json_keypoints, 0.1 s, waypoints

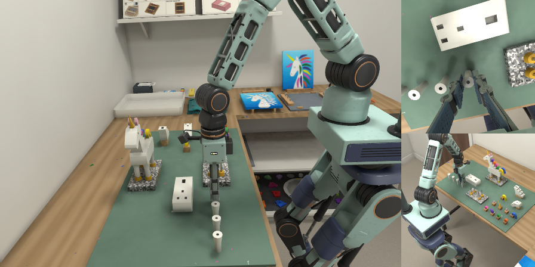R 446 174 59, 0 0 -100, 2 -100 0, 21. Base. Camera 453 825 547, 3 -91 -42, -100 -2 -4
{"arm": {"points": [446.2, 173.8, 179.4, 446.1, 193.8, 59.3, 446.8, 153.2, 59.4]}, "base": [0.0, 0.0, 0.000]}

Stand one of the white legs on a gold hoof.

{"arm": {"points": [446.9, 170.0, 200.7, 446.2, 187.7, 80.7, 446.5, 152.3, 80.7]}, "base": [0.0, 0.7, 0.000]}
